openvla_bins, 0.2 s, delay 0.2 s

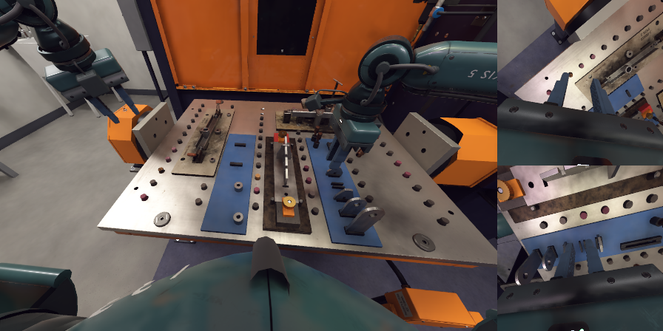R 206 -13 403, -1 70 71, 9 -71 70, 20. L -303 -127 402, 3 49 87, 81 -52 27, 38. Base. Head 5 45. Camera 381, 0 -71 -71

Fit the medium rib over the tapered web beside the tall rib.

141 141 124 128 128 128 45 128 128 128 128 128 128 88 128 128 128 128 128
